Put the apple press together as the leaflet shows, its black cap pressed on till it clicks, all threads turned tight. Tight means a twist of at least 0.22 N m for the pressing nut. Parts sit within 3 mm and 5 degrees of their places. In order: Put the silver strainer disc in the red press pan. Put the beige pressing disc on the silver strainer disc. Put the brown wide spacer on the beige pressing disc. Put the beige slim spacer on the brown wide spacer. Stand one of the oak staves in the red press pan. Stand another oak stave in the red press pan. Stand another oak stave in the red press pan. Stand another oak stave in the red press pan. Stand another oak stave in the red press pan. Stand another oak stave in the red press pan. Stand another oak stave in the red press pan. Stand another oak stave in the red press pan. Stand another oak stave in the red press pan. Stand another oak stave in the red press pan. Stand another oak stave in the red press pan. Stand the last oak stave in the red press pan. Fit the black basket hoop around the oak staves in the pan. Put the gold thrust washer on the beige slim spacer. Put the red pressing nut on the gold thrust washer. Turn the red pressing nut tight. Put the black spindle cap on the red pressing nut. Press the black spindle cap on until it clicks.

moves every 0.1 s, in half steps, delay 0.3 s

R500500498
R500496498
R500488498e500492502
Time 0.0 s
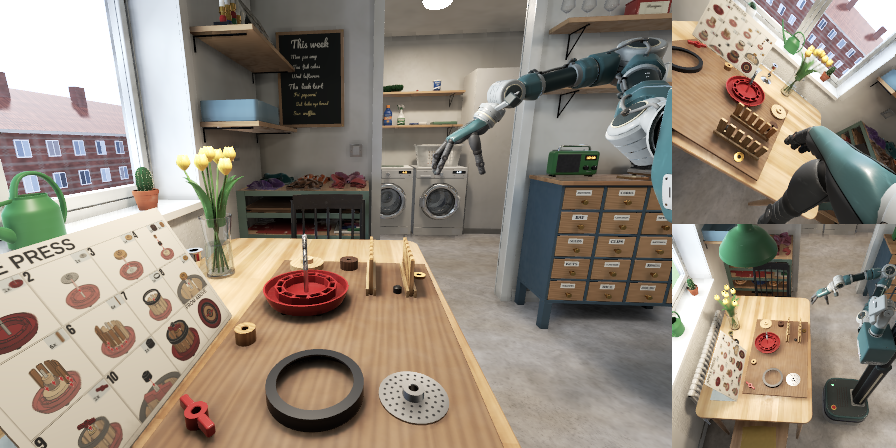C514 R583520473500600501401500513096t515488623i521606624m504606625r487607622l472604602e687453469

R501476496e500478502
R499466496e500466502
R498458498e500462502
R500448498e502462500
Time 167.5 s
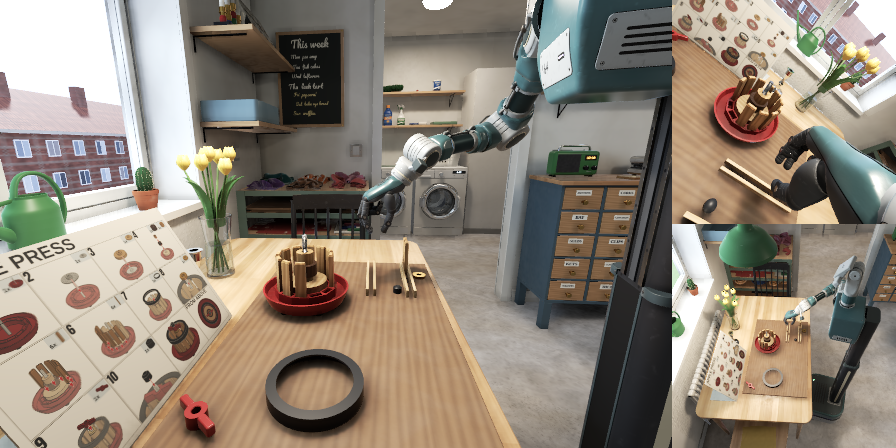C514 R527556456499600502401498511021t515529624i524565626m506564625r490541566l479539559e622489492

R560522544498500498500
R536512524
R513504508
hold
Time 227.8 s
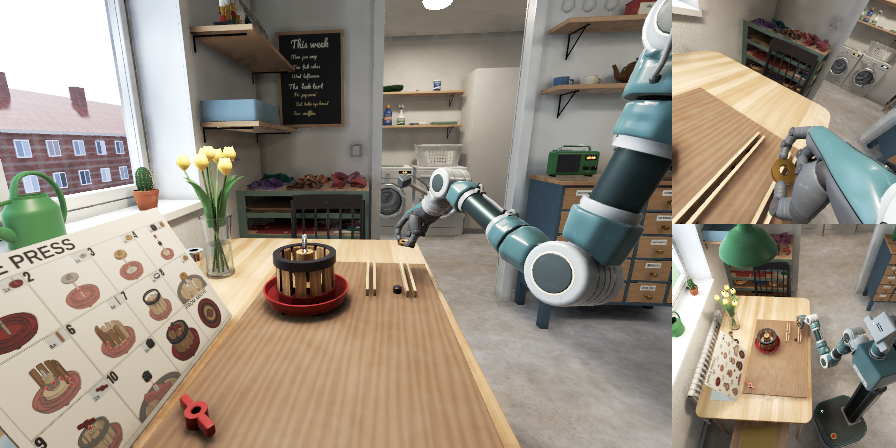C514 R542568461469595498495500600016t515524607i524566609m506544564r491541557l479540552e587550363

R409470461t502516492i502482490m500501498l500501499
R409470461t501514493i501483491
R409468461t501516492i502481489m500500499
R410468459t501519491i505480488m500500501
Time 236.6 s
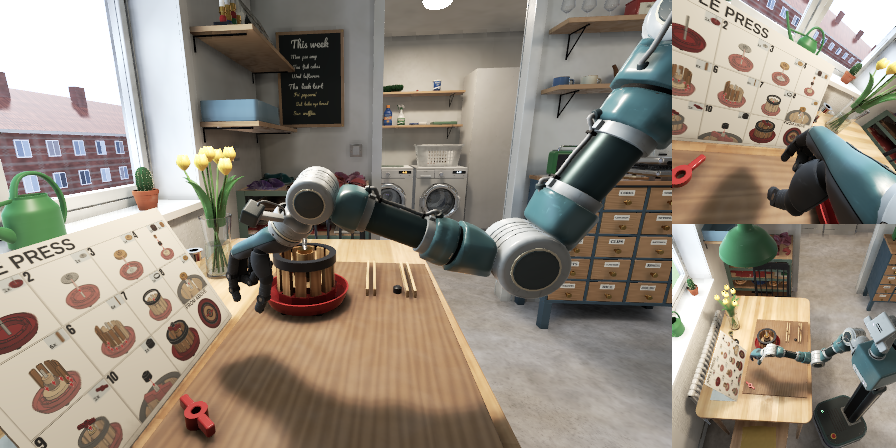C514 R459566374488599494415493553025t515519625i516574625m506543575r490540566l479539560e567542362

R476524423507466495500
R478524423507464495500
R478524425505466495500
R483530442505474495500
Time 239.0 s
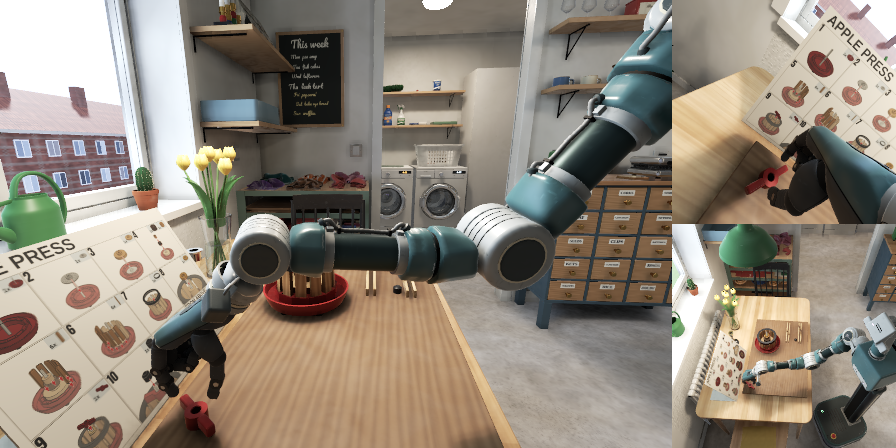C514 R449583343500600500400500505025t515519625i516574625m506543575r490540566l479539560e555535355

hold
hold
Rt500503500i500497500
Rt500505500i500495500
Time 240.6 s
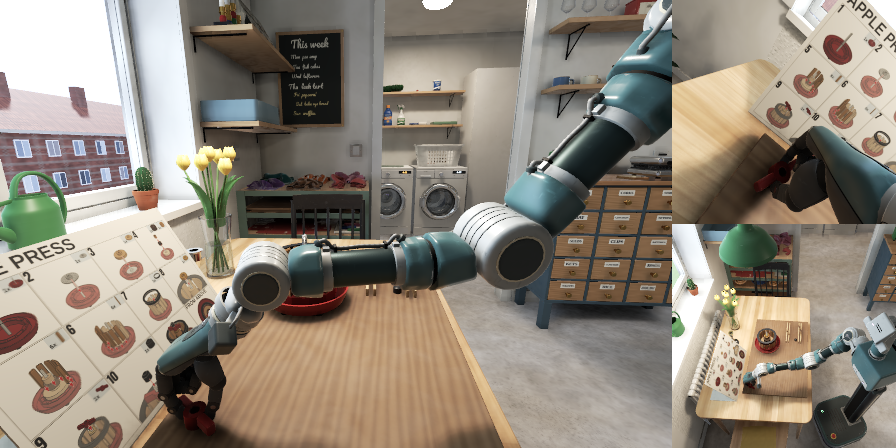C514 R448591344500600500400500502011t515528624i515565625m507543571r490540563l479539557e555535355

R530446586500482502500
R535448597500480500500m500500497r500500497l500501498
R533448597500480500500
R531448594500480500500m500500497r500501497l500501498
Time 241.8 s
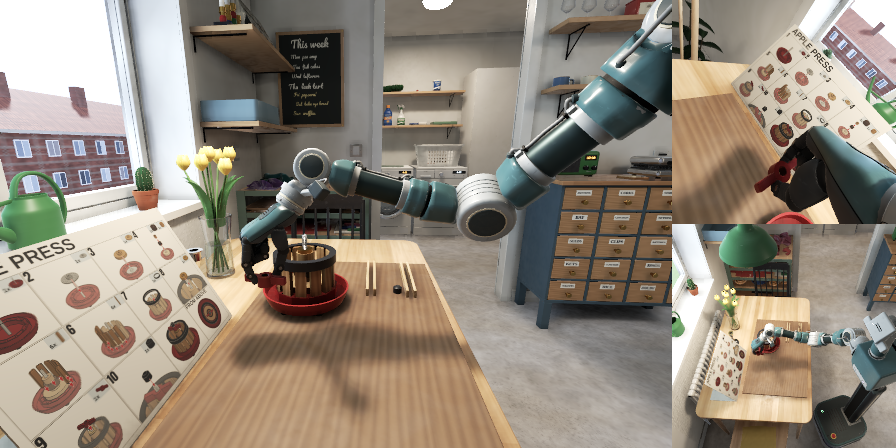C514 R466559398500600500407500463012t515528624i516565625m507545563r490542556l478542551e566528396

R533448595500480500500
R533448595500482500500
R532452590500482500500
R526472573502484500500
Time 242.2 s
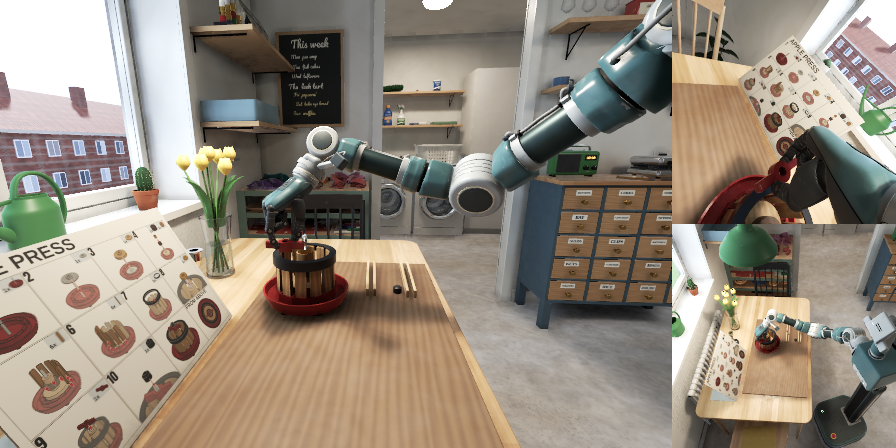C514 R472549419500600500414500450012t515528624i516565625m507545563r490543556l478542551e567518407

R520492550502488500500
R514502525
R507498507
R504498501
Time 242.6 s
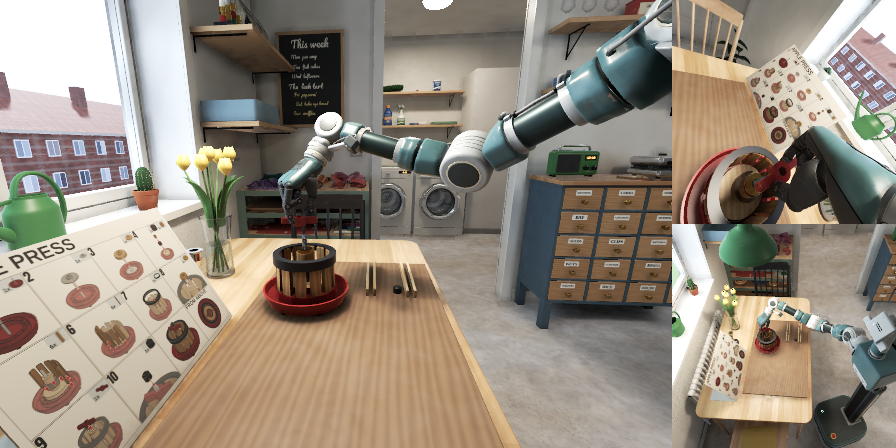C514 R477543435500600500420500440012t515528624i516565625m507545563r490543556l478542551e565509413

hold
hold
hold
hold
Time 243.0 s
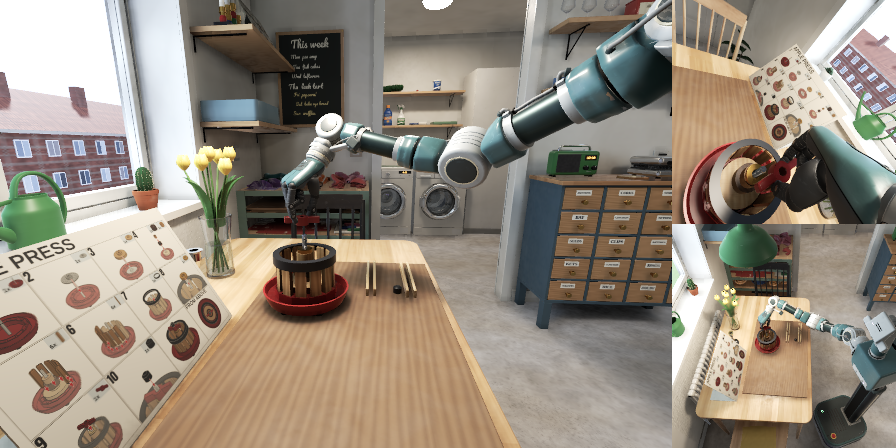C514 R478543437500600500420500440012t515528624i516565625m507545563r490543556l478542551e565508414

hold
hold
R507498495
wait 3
R509502483
R515510470
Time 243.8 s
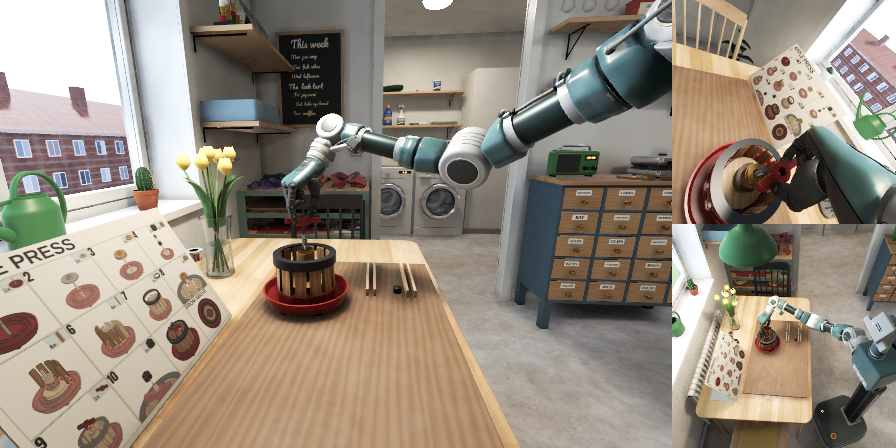C514 R478543436500600500420500440012t515528624i516565625m507545563r490543556l478542551e566509414

R512520476
R506528491
R502534498
R504536499
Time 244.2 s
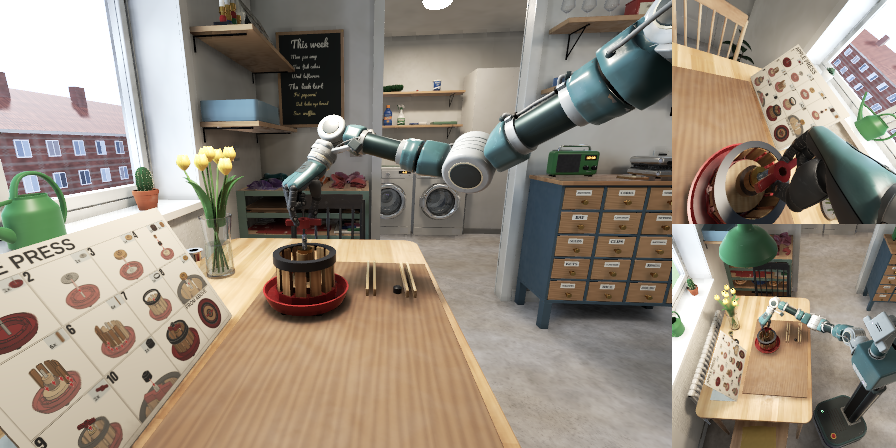C514 R480545433500600500420500440012t515528624i516565625m507545563r490543556l478542551e569512413

R505532497t508540481
R505526497
R505514497
hold
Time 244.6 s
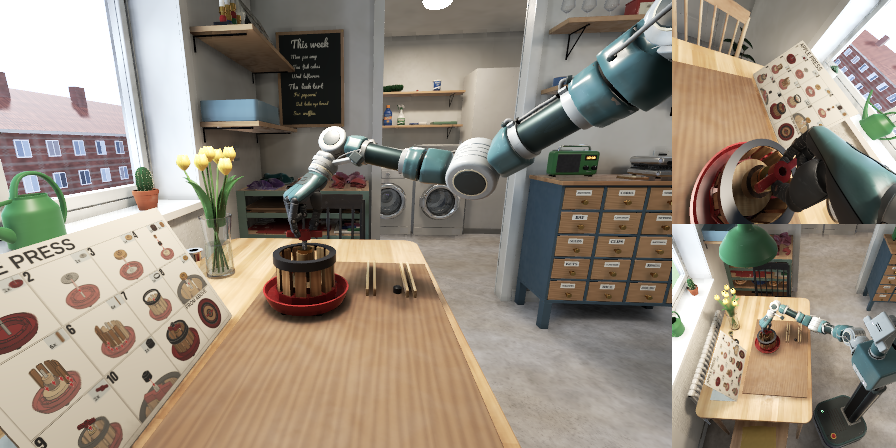C514 R479552433500600500420500440012t514529624i516565625m507545563r490543556l478542551e569514412

R507502495
hold
R507504495t505531487i505469486
Rt502511497i502489497
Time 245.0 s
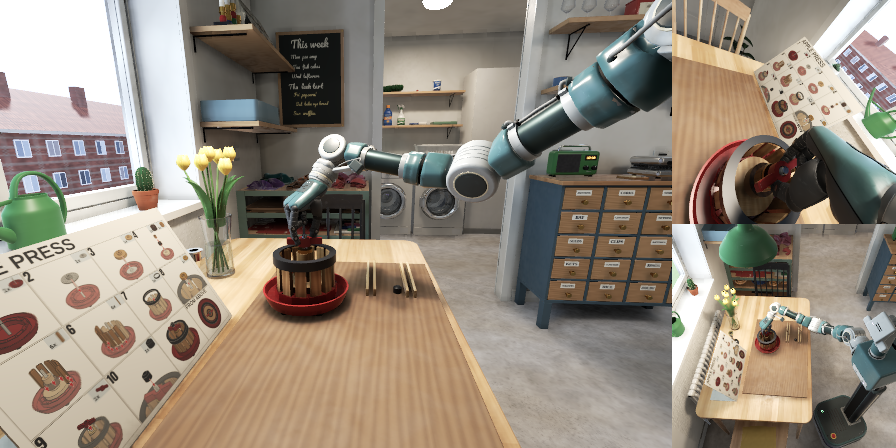C514 R479555433499600500420500440012t515529624i515565625m507545563r490543556l478542551e569515411

Rt500499500i500501500
Ri499501500
Rt501498500i499501500
Rt502498500i500501500
Rt502493500i500505500m500500502r500499501l500499501
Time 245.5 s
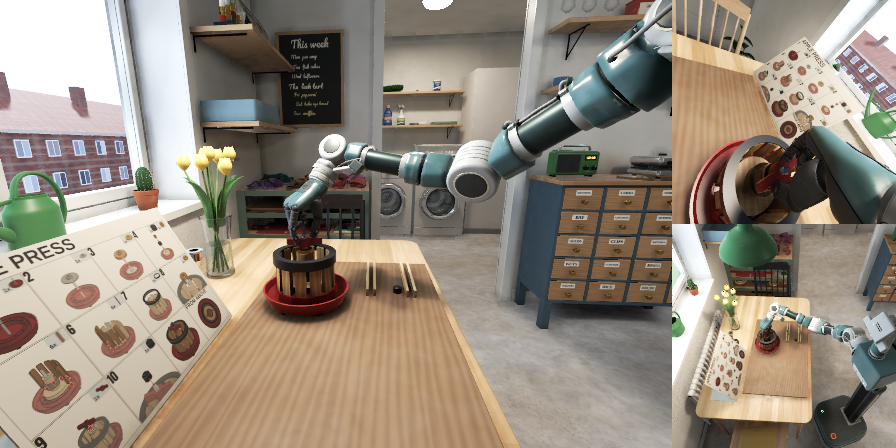C514 R479555433499600500420500440014t514527624i516568625m507545563r490543556l478542551e569515411

Rt502488500i500512500m500499506r500499502l500500503
Rt502482500i500517500m500500507r500498506l500499504
R502496498500500500500t501482500i500517500m500500506r500499504l501498506
Rt500489500i500510500m500500506r500498507
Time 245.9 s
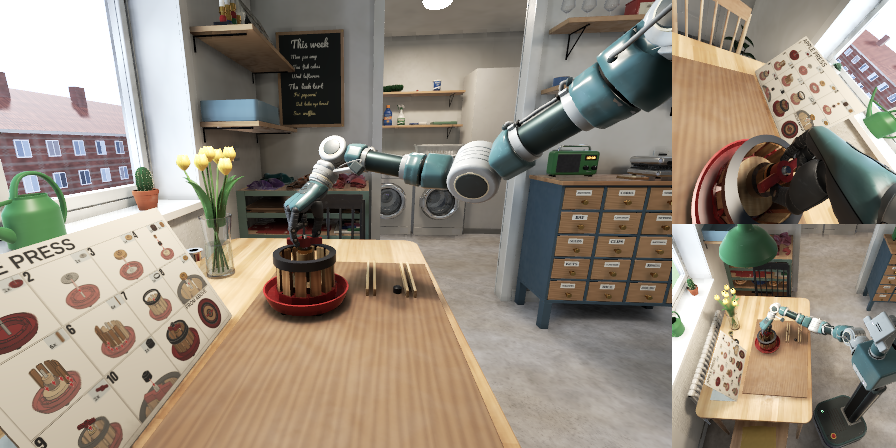C514 R480556432500600500420500440021t514522624i515571626m507544563r490543556l478542552e569515411

Rl500499502
Rr500499504l500500502
Rr500500502
R506498501m500500501
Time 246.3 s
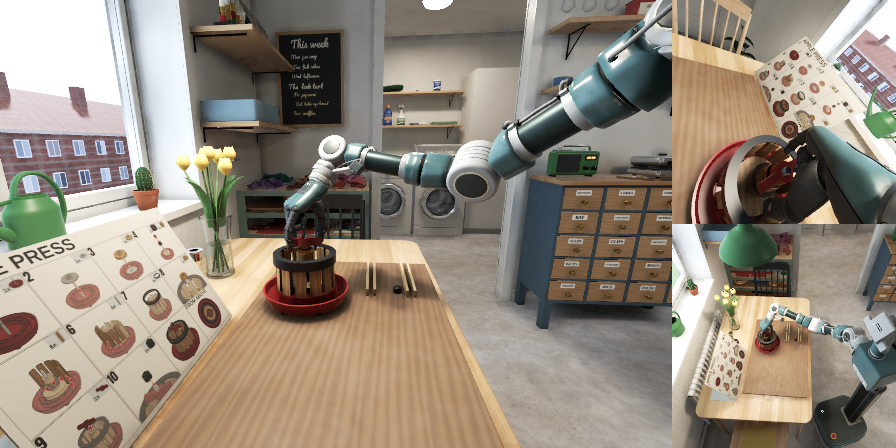C514 R480556432500600500420500440048t516504624i515589626m507544573r490540564l478539558e569515411

R515494509
R519492519
R505492531
R491496541
R498496550
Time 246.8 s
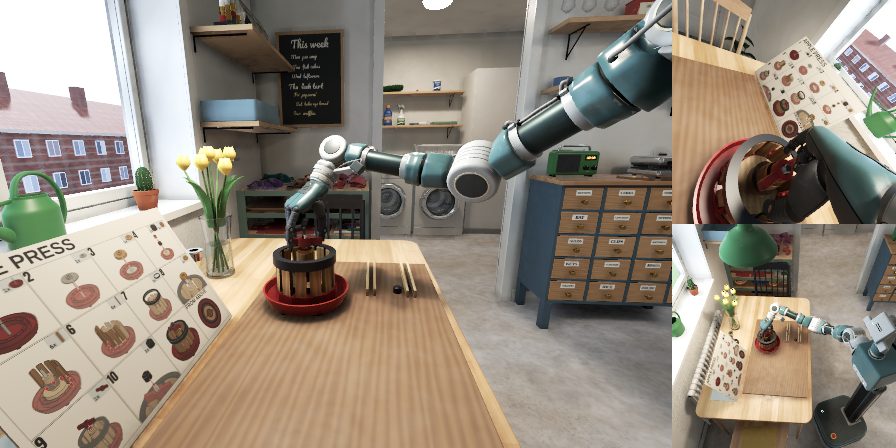C514 R481556433500600500420500440048t515504624i515589626m507544574r490540566l478540559e569515412

R520500552
R544498538
R560498520i499497499
R564498494
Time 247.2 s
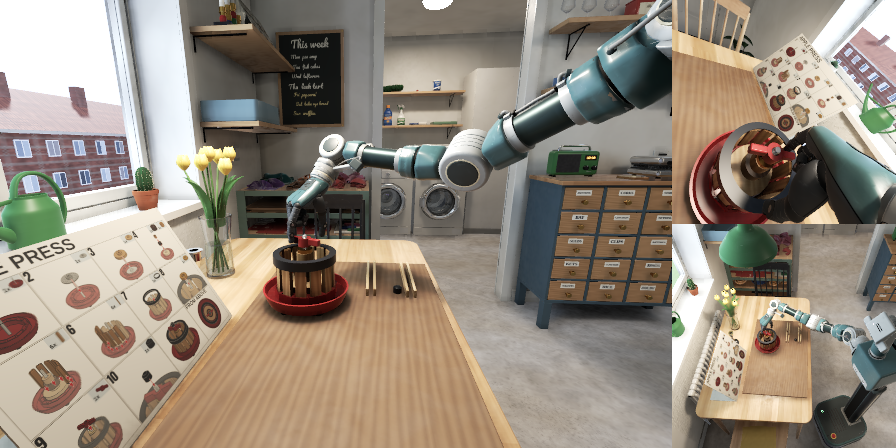C514 R481555443500600500420500439049t515504624i515591626m507544574r490540566l478540559e565507414

R560500471i500497500
R545500451
R526498440
R500498437i502499500
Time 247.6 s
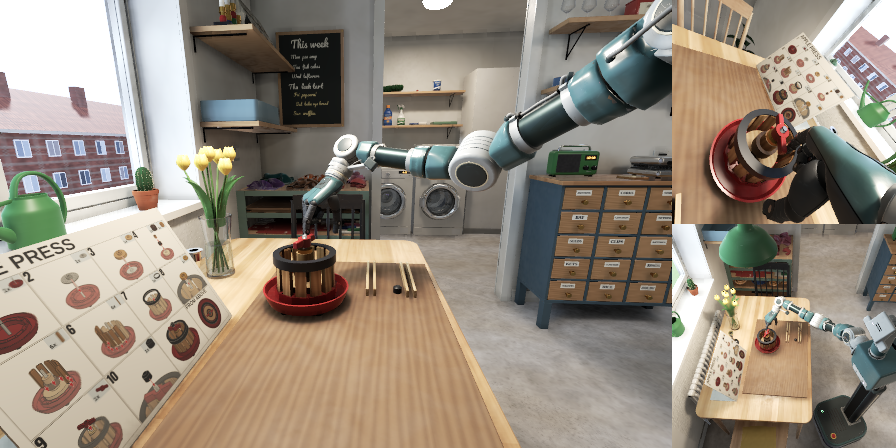C514 R490555447500600500420500440048t515504624i514590625m507544574r490540566l478540559e574512417

R477500443e483516481
R456500458i501502500
R443498476
R441498502i500504500
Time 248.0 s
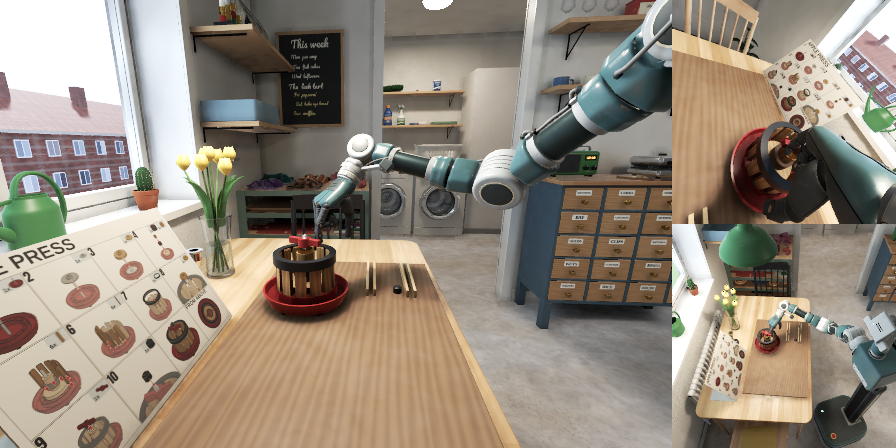C514 R496555436500600501420500440047t515504624i514587625m507544574r490540566l478540559e584520415

R447498524i500504500
R463498542
R483496556i499502500
R509498558
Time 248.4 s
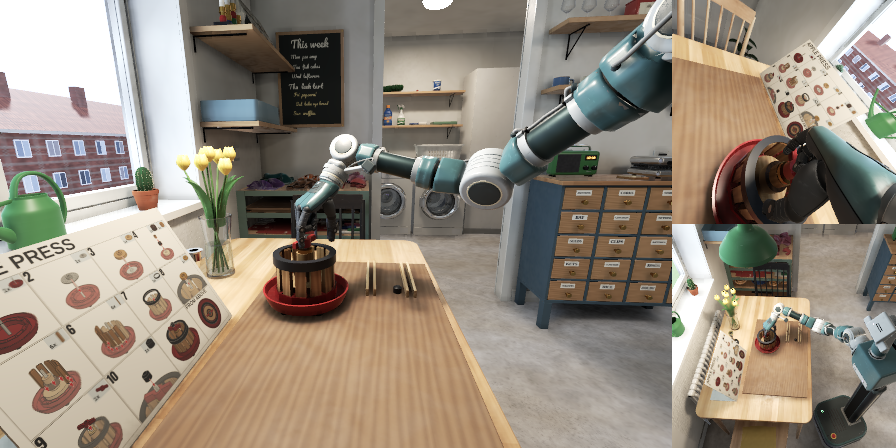C514 R485556431500600500420500439047t516504624i516587625m507544574r490540566l478540559e574518412

R530498552
R549498536
R562498518i499498500
R564498494i499497500
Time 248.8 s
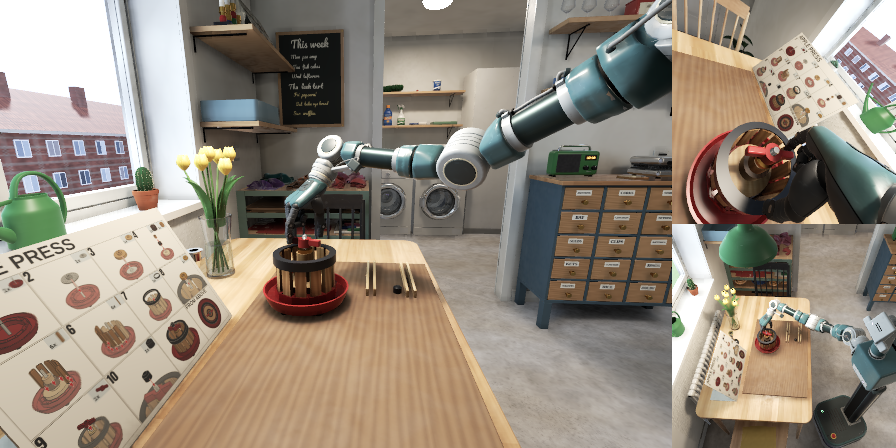C514 R480556444500600500420500439049t515504624i516592625m507544574r490540566l478540559e564507414

R560500471i500496500
R544500453
R524500441i501497501
R498498437
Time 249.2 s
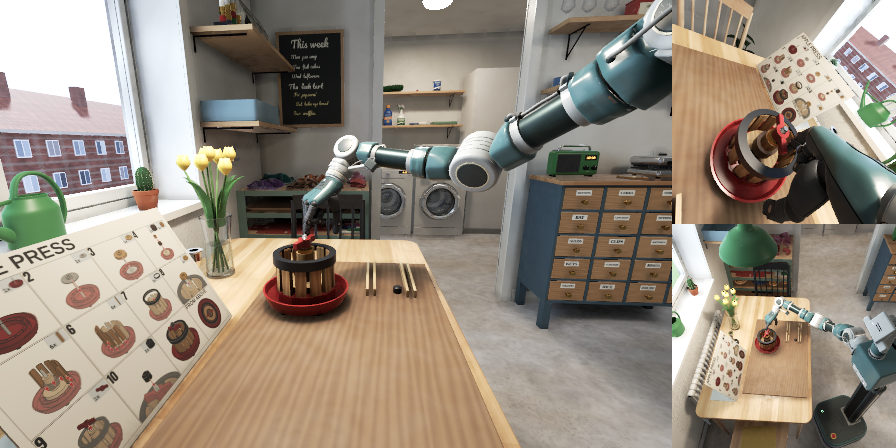C514 R491556447500600500420500440049t515504624i514592625m507544574r490540566l478540559e574512417

R477498443
R458500459i501501500
R445500477i501502500
R441498500i501503499
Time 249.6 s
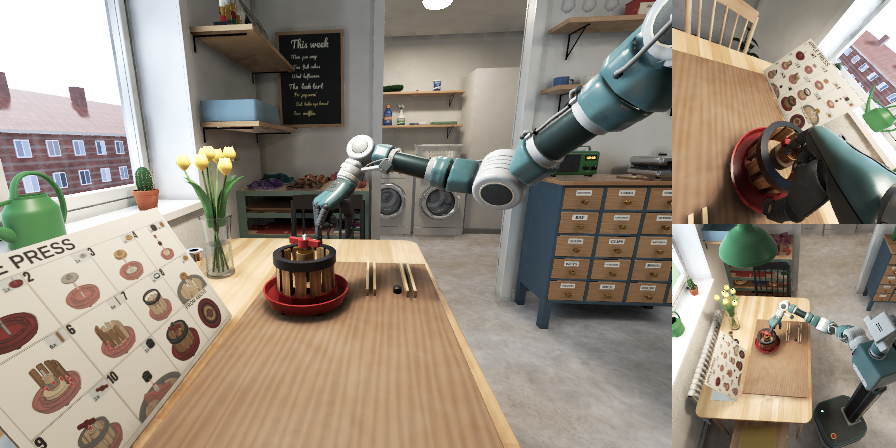C514 R495556435500600500420500440047t516504624i514587626m507544574r490540566l478540559e583521414

R445498523i500504499
R463498542i500504499
R483496556i499503500
R509496558
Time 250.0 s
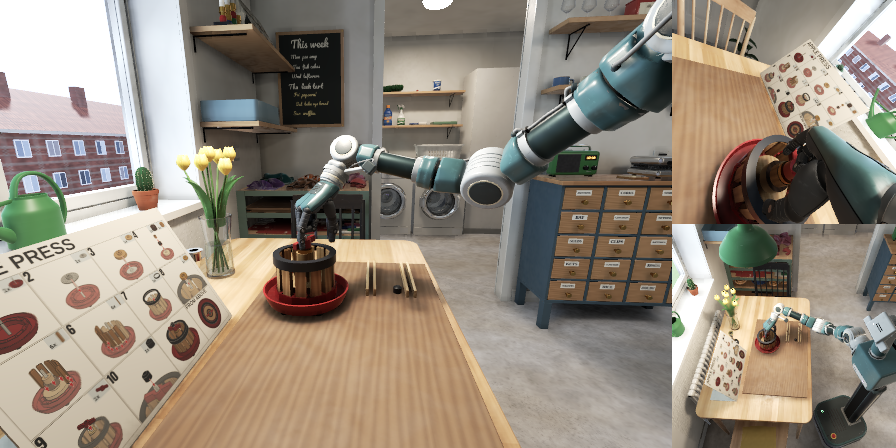C514 R483556432500600500420500439047t516504624i516587626m507544574r490540566l478540559e570515412

R530498554
R549498536i499498500
R562498518i499497500
R564500492i499496500
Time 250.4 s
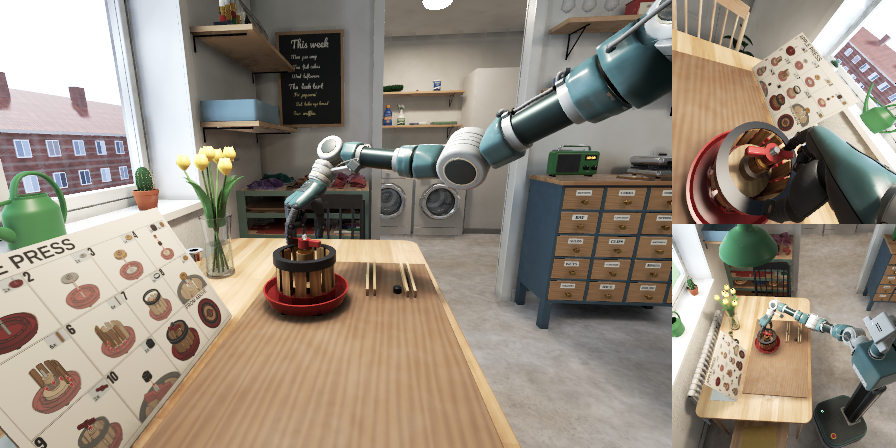C514 R480556444500600500420500439049t515504624i516592625m507544574r490540566l478540559e564507414

R560500471
R544498453
R526498441i501498501
R498500437i502499501
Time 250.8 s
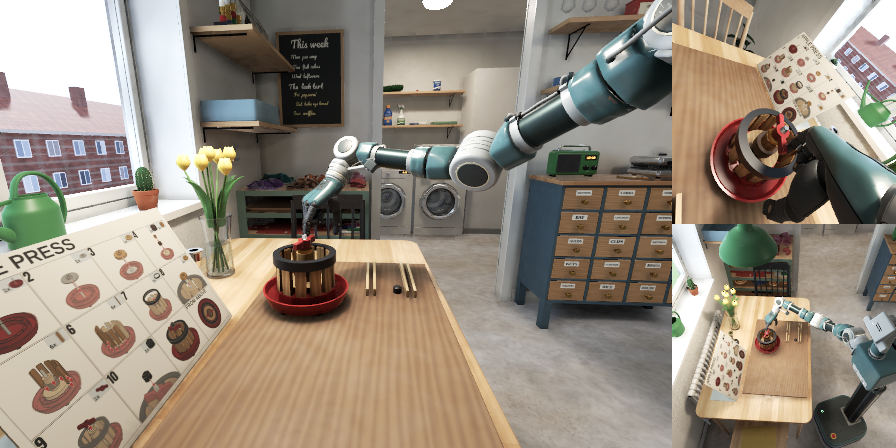C514 R492556446500600500420500440049t515504624i514591625m507544574r490540566l478540559e579514417

R477500443
R456498458
R445498477
R441498500i500503499
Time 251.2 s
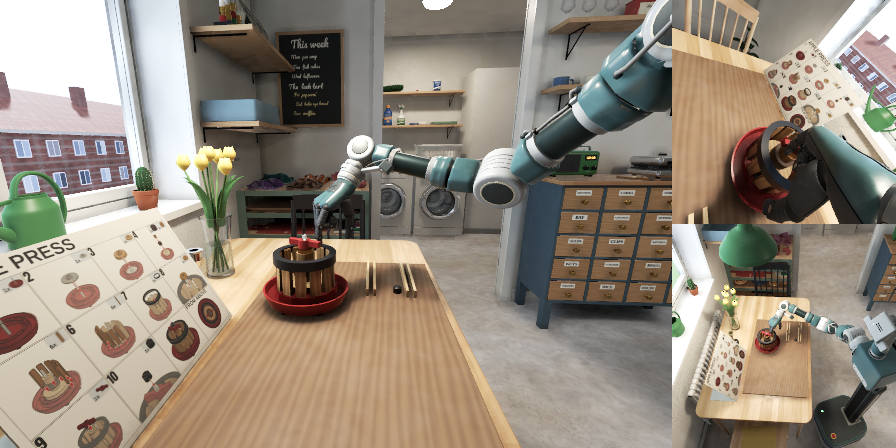C514 R495556435500600501420500440047t516504624i515587626m507544574r490540566l478540559e583520414

R447498524
R463498542i500504499
R481498554
R507498558i499502500
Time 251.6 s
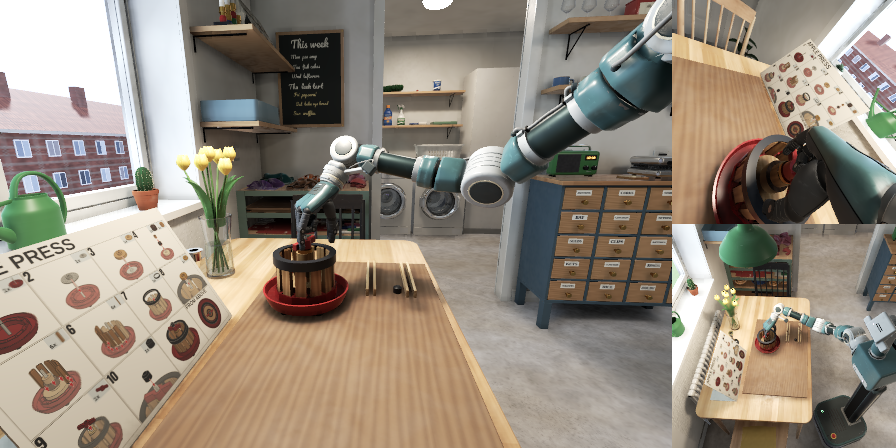C514 R483557432500600500420500439047t516504624i516587626m507544574r490540566l478540559e571515413

R530496554i499500500
R550498539
R561498520i499497500
R564500492i499496500
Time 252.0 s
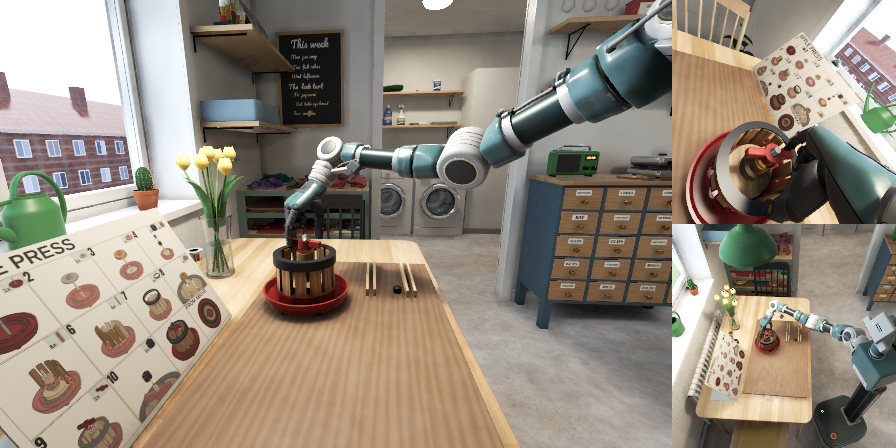C514 R479557442500600500420500439049t515504624i516592625m507544574r490540566l478540559e564508413

R560500469
R545500451i501496501
R526498441i501497501
R500498439
